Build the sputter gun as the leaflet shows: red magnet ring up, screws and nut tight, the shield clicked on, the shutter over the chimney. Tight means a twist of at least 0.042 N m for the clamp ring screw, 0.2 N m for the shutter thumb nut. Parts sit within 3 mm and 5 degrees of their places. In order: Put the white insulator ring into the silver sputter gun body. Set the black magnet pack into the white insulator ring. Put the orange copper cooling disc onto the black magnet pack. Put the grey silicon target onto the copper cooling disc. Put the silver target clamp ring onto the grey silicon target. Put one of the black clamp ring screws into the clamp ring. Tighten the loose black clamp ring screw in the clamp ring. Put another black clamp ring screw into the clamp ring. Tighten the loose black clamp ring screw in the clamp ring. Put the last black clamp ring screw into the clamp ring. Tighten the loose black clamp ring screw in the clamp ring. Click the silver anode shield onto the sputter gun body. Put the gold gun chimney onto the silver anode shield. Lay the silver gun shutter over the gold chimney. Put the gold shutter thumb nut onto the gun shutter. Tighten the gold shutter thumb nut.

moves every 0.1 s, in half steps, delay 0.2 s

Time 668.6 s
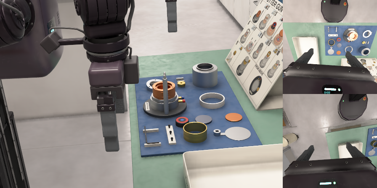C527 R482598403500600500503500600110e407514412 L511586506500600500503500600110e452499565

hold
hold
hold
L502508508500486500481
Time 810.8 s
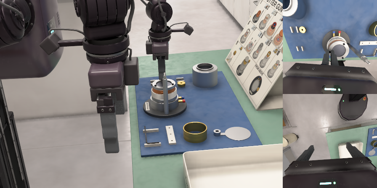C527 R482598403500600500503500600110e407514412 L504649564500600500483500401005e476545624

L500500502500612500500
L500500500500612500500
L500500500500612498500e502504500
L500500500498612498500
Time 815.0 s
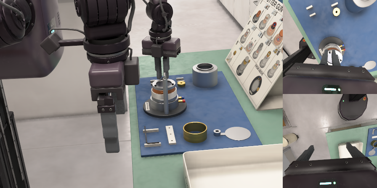C527 R482598403500600500503500600110e407515412 L505649564500600500596500472012e476553627

L498500502500392500500e502492498
L498498500500392500500
L498500500500392500500e501510504
L498500502500392500500e502494498
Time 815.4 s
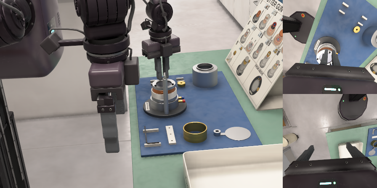C527 R482598403500600500503500600110e407514412 L505649564500600500585500552012e476553627

L498500502500392500500e503490493
L498500502500400500500
L498500500500438498500
hold
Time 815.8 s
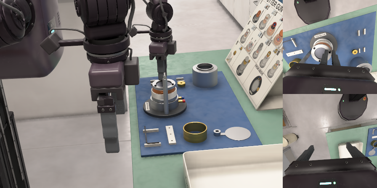C527 R482598403500600500503500600110e407514412 L505649564500600500519500598012e476553627

L497498503500498500500
hold
L498500500500500500488
hold
hold
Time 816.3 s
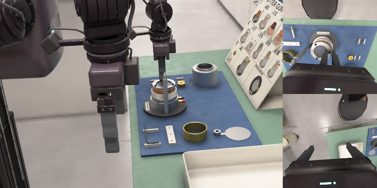C527 R482598403500600500503500600110e407515412 L505649564500600500501500600012e476554627

L498498502
L498498502498508500500
L498498502498546500500e500490498
L498498502500588500500
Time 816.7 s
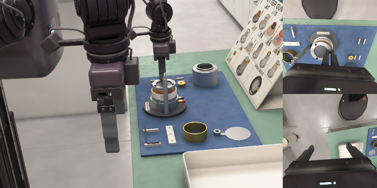C527 R482598403500600500503500600110e407515412 L505649564500600500501500600005e476554627

L498498502500604498500
L498498500500608498500e502484491
L498498500500608500500
L498498500500608500500
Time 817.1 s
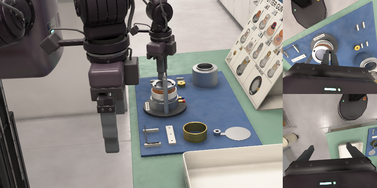C527 R482598403500600500503500600110e407514412 L505649564500600500554500584005e476552627

L498498502500608500500e502484491
L498498502500608498500
L498498500500608498500
L498498500500608500500e504482489
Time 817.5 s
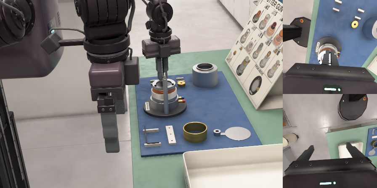C527 R482598403500600500503500600110e407514412 L505649564500600500599501516005e476549625

L498498500500608500500
L498498500500608498500
L498498502500608498500e500504500
L498498502500608500500
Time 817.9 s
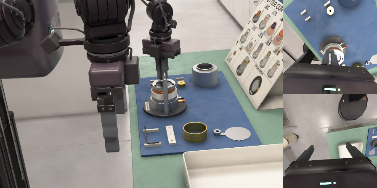C527 R482598403500600500503500600110e407514412 L505649564499600500584500446005e476545624

L498498500500608500500
L498498500500606500500e502506502
L498498500500608500500
L498498500498608500500
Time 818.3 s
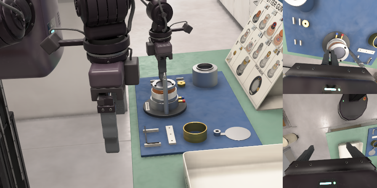C527 R482598403500600500503500600110e407514412 L505649564500600500506500400005e476545623

L498498500498608500500e499502504
L498498502500608498500
L498498502500606498500
L498498502500608500500e502502498
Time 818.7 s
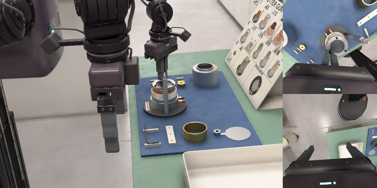C527 R482598403500600500503500600110e407514412 L505649564500600500430500429005e476546624

L498498502500608500500
L498498502500608500500
L498498500500608500500e503502497
L498498502500608500500
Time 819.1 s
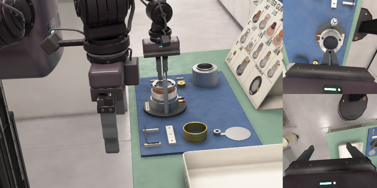C527 R482598403500600500503500600110e407515412 L505649564500600500400500504005e476545624

L498498502500606500500
L498498502500600500500
L498498502500562500500
L498498502500520500500
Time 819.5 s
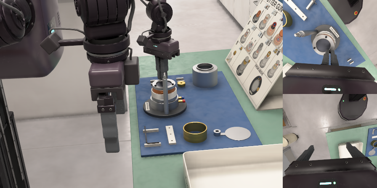C527 R482598403500600500503500600110e407514412 L505649564500600500428500570005e476544623

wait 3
L498498502500500500510
L498498502500500500507
hold
hold
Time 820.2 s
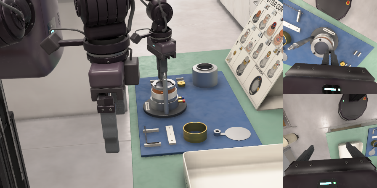C527 R482598403500600500503500600110e407514412 L505649564500600500459500591005e476543623

hold
hold
L496500501500492500500
L498500500500454500500
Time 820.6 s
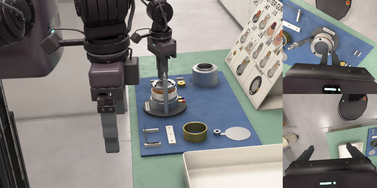C527 R482598403500600500503500600110e407514412 L505649564500600500459500591012e476543623

L498498500500414500500
L497498503500396500500
L498498502500394498500
L498500502500392500500e501512504
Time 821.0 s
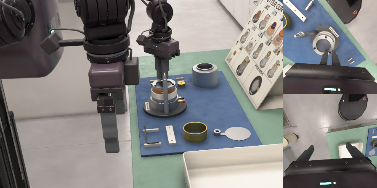C527 R482598403500600500503500600110e407514412 L505649564500600500423500564012e476545624

L497500503500392500500
L498500500500392500500
L498500500500392500500
L498498502500394500500e501512504
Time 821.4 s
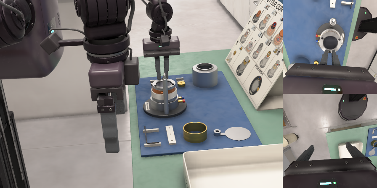C527 R482598403500600500503500600110e407515412 L505649564500600500401500486012e476549625

L498498502500394500500
L498500502500392500500
L498500502500392500500e502510500
L498498500500394500500
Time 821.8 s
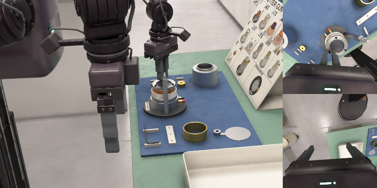C527 R482598403500600500503500600110e407514412 L505649564500600500443500418012e476552626

L498498500500392500500e503500495
L497500503500392500500e503492493
L497498503500392500500
L498498500500394500500
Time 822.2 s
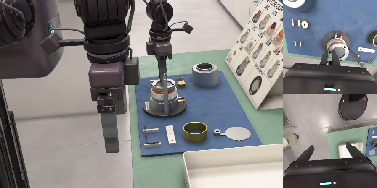C527 R482598403500600500503500600110e407514412 L505649564500600500523500403012e476554627

L498500502500392500500e503500495
L498500502500392500500e503488493
L498498500500394500500
L498498500500392500500
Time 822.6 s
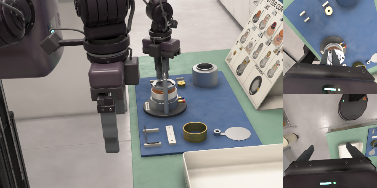C527 R482598403500600500503500600110e407514412 L505649564500600500587500452012e476554627

L498500502500392500500e503498495
L498500502500394500500e503488493
L498498502500394500500
L496500501500392500500e501510504
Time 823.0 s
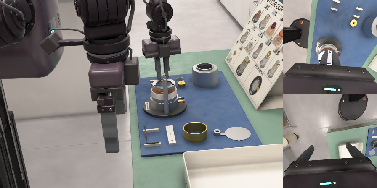C527 R482598403500600500503500600110e407514412 L505649564500600500595500532012e476554627

L497500503500392500500e503496495
L498500502500392500500e503490495
L498500500500400500500
L498500500498440500500
